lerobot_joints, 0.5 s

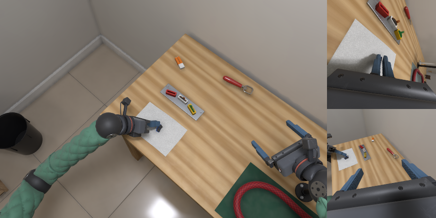R joints 54 126 -52 122 -45 30 -44, 521 -667 243, 81 25 -53, 41 -89 22, 110. L joints 47 0 -49 109 -133 80 53, 656 -316 30, 21 -76 -62, -45 -64 63, 7. Torso joints 446. Camera 319 -327 967, 39 -2 -92, -6 -100 0
{"right_j1.pos": 54.1, "right_j2.pos": 125.8, "right_j3.pos": -52.1, "right_j4.pos": 122.2, "right_j5.pos": -44.7, "right_j6.pos": 30.3, "right_j7.pos": -44.3, "right_grip.pos": 100, "left_j1.pos": 47.0, "left_j2.pos": -0.3, "left_j3.pos": -48.9, "left_j4.pos": 108.6, "left_j5.pos": -132.5, "left_j6.pos": 80.3, "left_j7.pos": 53.5, "left_grip.pos": 7, "t1.pos": 445.8}

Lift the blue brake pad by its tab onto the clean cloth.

{"right_j1.pos": 54.2, "right_j2.pos": 125.8, "right_j3.pos": -52.1, "right_j4.pos": 122.2, "right_j5.pos": -44.7, "right_j6.pos": 30.3, "right_j7.pos": -44.3, "right_grip.pos": 100, "left_j1.pos": 47.3, "left_j2.pos": 0.7, "left_j3.pos": -48.1, "left_j4.pos": 108.8, "left_j5.pos": -131.3, "left_j6.pos": 80.7, "left_j7.pos": 52.9, "left_grip.pos": 8, "t1.pos": 445.9}
